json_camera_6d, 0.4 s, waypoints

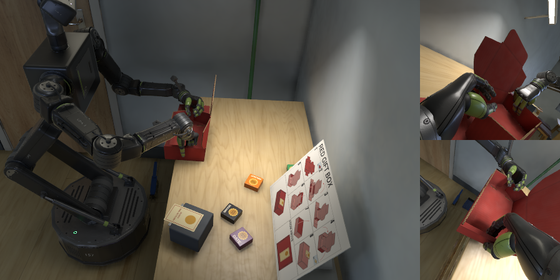R -109 51 1535, -5 85 53, 17 -51 84, 5, tips 15 35 124, 23 54 124, 6 55 123, -10 44 56, -22 41 51. L -79 -119 1676, -10 76 -64, -95 13 29, 11, tips 14 -33 125, 24 -59 125, 7 -59 126, -10 -40 66, -22 -40 59. Base. Camera 1888, 2 -74 -67
{"right": {"position": [-0.109, 0.051, 1.535], "rotation": [-0.985, -0.128, 0.117, 0.166, -0.512, 0.843], "gripper": 0.005, "thumb": [0.015, 0.035, 0.124], "index": [0.023, 0.054, 0.124], "middle": [0.006, 0.055, 0.123], "ring": [-0.010, 0.044, 0.056], "little": [-0.022, 0.041, 0.051]}, "left": {"position": [-0.079, -0.119, 1.676], "rotation": [-0.306, -0.636, -0.708, -0.947, 0.129, 0.294], "gripper": 0.011, "thumb": [0.014, -0.033, 0.125], "index": [0.024, -0.059, 0.125], "middle": [0.007, -0.059, 0.126], "ring": [-0.010, -0.040, 0.066], "little": [-0.022, -0.040, 0.059]}, "base": [0.000, 0.000, 0.000]}

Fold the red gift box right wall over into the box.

{"right": {"position": [-0.108, 0.047, 1.530], "rotation": [-0.983, -0.138, 0.120, 0.175, -0.522, 0.835], "gripper": 0.028, "thumb": [0.015, 0.018, 0.124], "index": [0.023, 0.069, 0.125], "middle": [0.006, 0.073, 0.124], "ring": [-0.010, 0.043, 0.059], "little": [-0.022, 0.040, 0.052]}, "left": {"position": [-0.083, -0.136, 1.663], "rotation": [-0.304, -0.639, -0.707, -0.948, 0.128, 0.293], "gripper": 0.010, "thumb": [0.014, -0.034, 0.124], "index": [0.024, -0.058, 0.125], "middle": [0.006, -0.058, 0.125], "ring": [-0.009, -0.040, 0.067], "little": [-0.021, -0.039, 0.059]}, "base": [0.000, 0.000, 0.000]}
